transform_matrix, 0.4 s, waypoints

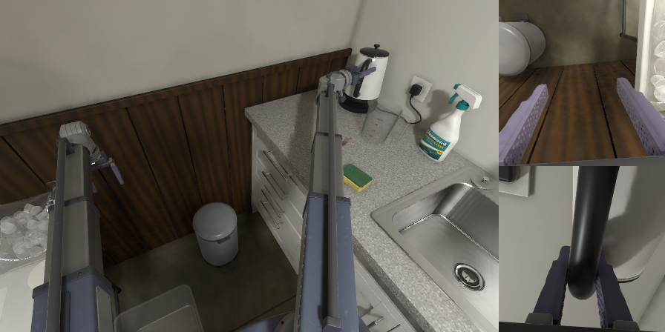R 725 -925 1127, 11 -99 4, 99 11 -11, 25. L 794 169 882, 0 0 -100, 0 100 0, 80. Camera 36 -39 1584, 63 -31 -72, -44 -90 0
right matrix: -0.107 0.988 0.112 0.725 -0.050 0.107 -0.993 -0.925 -0.993 -0.112 0.038 1.127; gripper: 0.025
left matrix: -1.000 0.000 -0.002 0.794 0.000 1.000 0.002 0.169 0.002 0.002 -1.000 0.882; gripper: 0.080

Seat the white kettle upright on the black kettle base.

right matrix: -0.108 0.988 0.113 0.725 -0.052 0.108 -0.993 -0.933 -0.993 -0.114 0.039 1.127; gripper: 0.000
left matrix: -1.000 0.000 -0.003 0.793 0.000 1.000 0.002 0.169 0.003 0.002 -1.000 0.883
